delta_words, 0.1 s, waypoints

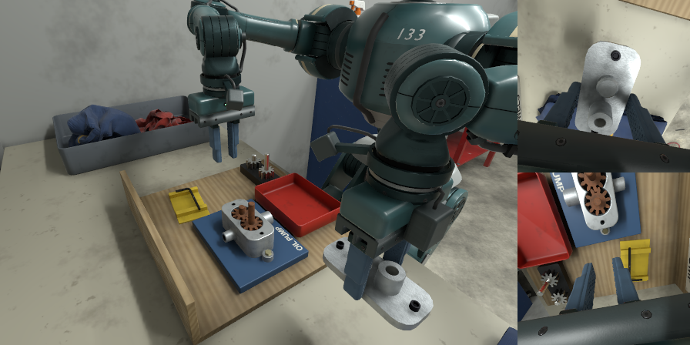R -64 263 514, 0 100 1, -83 1 -55, 24. L 135 268 230, 0 100 0, 83 0 55, 58. Base. Camera 432, 0 51 86, 100 -1 0

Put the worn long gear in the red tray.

R right 49 down 26 near 80 tipaway 0 L up 1 away 1 tipaway 0 close 10 B500500500
